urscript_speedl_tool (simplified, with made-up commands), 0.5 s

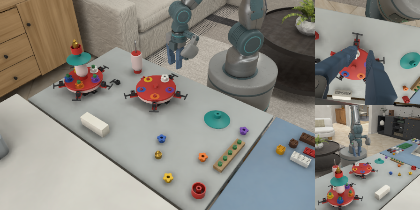R 70 746 1093, -1 100 0, 69 1 -73, 28. Base. Camera 1640, -2 67 74, 100 3 0

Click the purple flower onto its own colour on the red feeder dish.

speedl(in_tool([-0.017, 0.268, 0.005, 0.00, -0.01, 0.76]), a=5)
rq_move(127)
set_base([0.000, 0.000, 0.000])
